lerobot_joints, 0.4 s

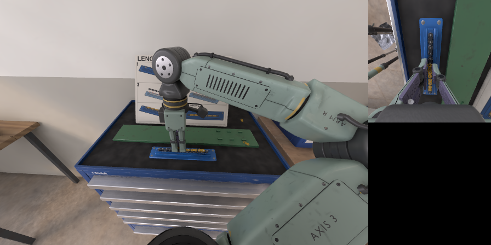R joints 71 117 -57 122 133 -103 -22, 524 10 45, -6 -3 -100, 100 -7 -6, 9. Torso joints 569. Base. Head -1 37. Camera 243 -2 353, 80 -2 -60, -2 -100 0
{"j1.pos": 70.6, "j2.pos": 116.9, "j3.pos": -57.0, "j4.pos": 122.4, "j5.pos": 132.9, "j6.pos": -102.8, "j7.pos": -21.8, "grip.pos": 8, "t1.pos": 569.1, "forward.pos": 0.0, "left.pos": 0.0, "turn_left.pos": 0.0, "pan.pos": -1.2, "tilt.pos": 37.1}

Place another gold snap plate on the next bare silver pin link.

{"j1.pos": 71.1, "j2.pos": 116.4, "j3.pos": -56.8, "j4.pos": 122.9, "j5.pos": 132.6, "j6.pos": -102.2, "j7.pos": -21.6, "grip.pos": 0, "t1.pos": 569.1, "forward.pos": 0.0, "left.pos": 0.2, "turn_left.pos": 0.0, "pan.pos": -1.2, "tilt.pos": 37.1}
